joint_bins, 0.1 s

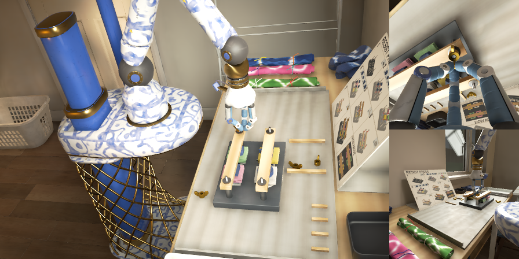R joints -17 17 -34 126 14 41 -56, 401 -84 119, -1 -1 -100, 87 49 -1, 0, tips 0 -7 146, 8 5 146, -5 4 146. Torso joints 520. Base. Camera 603 -1027 830, -29 76 -58, 96 23 -18

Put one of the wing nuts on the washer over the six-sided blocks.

125 129 123 129 130 128 149 0 128 128 128 128 128 128 128 128 128 128 128 128 128
